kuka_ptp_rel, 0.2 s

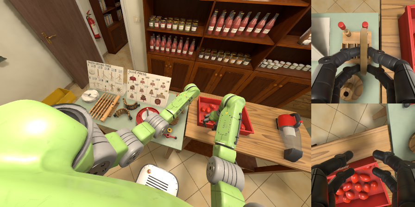R joints 0 -11 72 49 126 141 45, 516 -200 211, 1 0 -100, 17 99 0, 34, tips 18 -25 147, 18 25 147, -18 25 147, -18 -25 147. L joints -23 26 30 41 12 -89 143, 696 7 174, 45 7 -89, 7 -100 -4, 7, tips 19 12 146, 18 -11 146, -18 -11 146, -18 13 145. Torso joints 824. Base. Head 22 54. Camera 104 27 861, 55 23 -81, 38 -93 0

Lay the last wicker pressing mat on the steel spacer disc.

R: PTP_REL {A1 -0.01, A2 -0.08, A3 0.05, A4 0.06, A5 -0.01, A6 0.02, A7 0.00}
R: GRIP(34.1)
L: PTP_REL {A1 -3.20, A2 -14.31, A3 8.00, A4 12.08, A5 -8.91, A6 -5.89, A7 -2.90}
L: GRIP(0.0)
